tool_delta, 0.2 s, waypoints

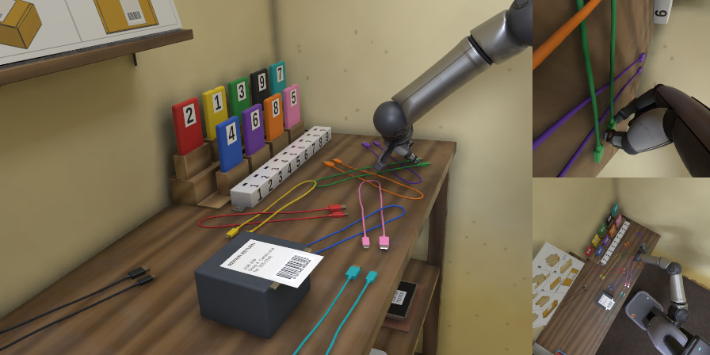R 302 409 1054, 66 72 22, -30 -1 95, 4, tips 12 28 104, 13 52 106, 5 37 61, -8 34 54. Base. Camera 419, -3 38 93, 100 8 0

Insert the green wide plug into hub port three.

R500499501500500498497t502510497i502487496m500500497r500500498 B500501500
